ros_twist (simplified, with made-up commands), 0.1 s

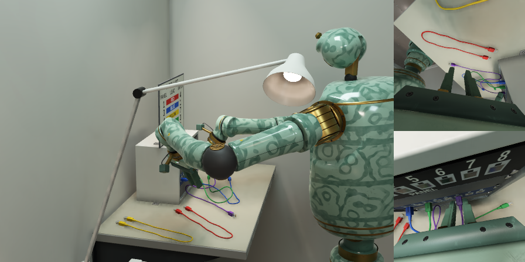R 646 43 915, 53 23 -82, 39 -92 0, 17. L 448 306 966, -13 -45 -88, 96 -27 -1, 25. Base. Camera -507 1544 1534, 59 -77 -24, -79 -61 0

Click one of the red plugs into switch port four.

right_twist: {linear: {x: -0.001, y: -0.002, z: 0.017}, angular: {x: 0.00, y: 0.00, z: 0.00}}
right_gripper: {position: 0.017}
left_twist: {linear: {x: 0.006, y: -0.005, z: -0.008}, angular: {x: 0.07, y: -0.05, z: -0.13}}
left_gripper: {position: 0.025}
cmd_vel: {linear: {x: 0.000, y: 0.000}, angular: {z: 0.00}}
